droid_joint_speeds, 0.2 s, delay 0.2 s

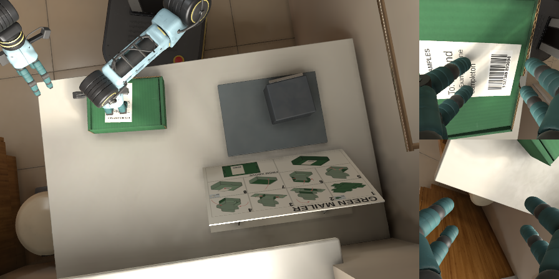R joints 20 52 -42 129 35 -82 10, 432 -184 970, 41 9 -91, 62 71 35, 75, tips 18 -45 131, 19 46 131, -19 46 131, -19 -46 131. L joints 31 -2 -38 76 24 -107 51, 440 21 889, -15 -3 -99, -97 -19 15, 57, tips 19 46 131, 19 -27 131, -19 -27 131, -19 46 131. Torso joints 811. Base. Camera 685 307 2134, -12 -1 -99, -10 99 0

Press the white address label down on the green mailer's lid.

[0.00, 0.00, 0.00, -0.01, 0.00, 0.00, 0.00, 0.33, 0.000, 0.000, 0.000, 0.000, 0.000, 0.000, 0.000, 0.000, 0.000, 0.000, 0.000, 0.000, 0.01, 0.02, -0.09, 0.03, -0.12, 0.12, 0.00, 0.52, 0.000, -0.028, 0.000, 0.000, 0.003, 0.000, 0.000, 0.003, 0.000, 0.000, -0.034, 0.000, 0.000, 0.000, 0.000, 0.00]
